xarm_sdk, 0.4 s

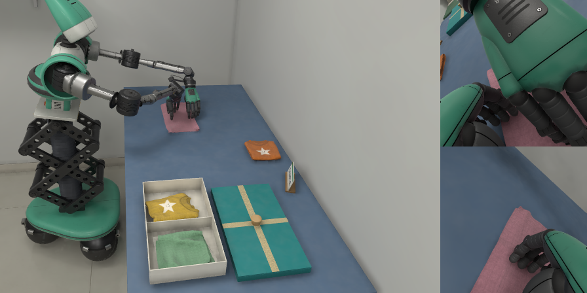R 534 -6 20, 0 0 -100, -2 100 0, 58, tips 15 10 124, 21 83 125, 4 83 126, -13 84 122, -28 86 109. L 635 0 18, 0 -1 -100, -3 100 -1, 58, tips 15 -10 124, 21 -83 125, 4 -84 125, -12 -84 122, -28 -86 109. Base. Camera 325 -1895 990, 22 82 -52, 97 -22 7
right.set_servo_cartesian([534.3, -5.8, 19.8, 179.8, 0.0, -178.6])
right.set_gripper_position(512)
right.move_thumb(14.8, 10.2, 124.3)
right.move_index(20.8, 83.0, 125.3)
right.move_middle(3.8, 83.0, 125.6)
right.move_ring(-12.8, 84.1, 121.8)
right.move_little(-27.7, 85.6, 109.0)
left.set_servo_cartesian([635.3, -0.1, 18.4, -179.3, -0.1, -178.0])
left.set_gripper_position(517)
left.move_thumb(14.8, -9.9, 124.2)
left.move_index(21.2, -83.0, 125.4)
left.move_middle(4.1, -83.5, 125.2)
left.move_ring(-12.1, -84.2, 121.6)
left.move_little(-27.8, -85.8, 109.2)
base.move(0.0, 0.0, 0.0)

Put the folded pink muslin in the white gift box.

right.set_servo_cartesian([534.0, -6.3, 13.5, 179.8, 0.0, -178.6])
right.set_gripper_position(511)
right.move_thumb(14.9, 10.6, 124.3)
right.move_index(20.8, 83.8, 125.2)
right.move_middle(3.8, 84.0, 125.6)
right.move_ring(-12.7, 84.3, 121.8)
right.move_little(-27.6, 85.7, 109.0)
left.set_servo_cartesian([635.0, -0.1, 13.3, -179.3, -0.2, -178.0])
left.set_gripper_position(520)
left.move_thumb(14.9, -9.7, 124.2)
left.move_index(21.1, -83.8, 125.3)
left.move_middle(4.2, -83.7, 125.3)
left.move_ring(-12.1, -84.4, 121.6)
left.move_little(-27.6, -86.5, 109.1)
